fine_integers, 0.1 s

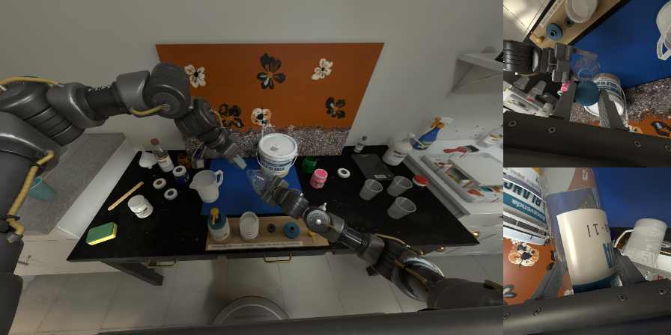R 591 -72 177, 81 43 -39, -58 62 -52, 71. L 531 19 361, 19 -42 -89, 79 60 -12, 34. Base. Head -3 46. Camera 132 -4 747, 69 -4 -72, -5 -100 0
59135,-7156,17680,-10215,16844,-739,7052,53103,1903,36081,11832,24762,-4355,3438,0,0,0,-520,8031

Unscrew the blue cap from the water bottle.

57177,-9550,16969,-11013,15382,-2202,6800,48020,2680,35394,16149,20312,-3908,2848,0,0,0,-518,8031
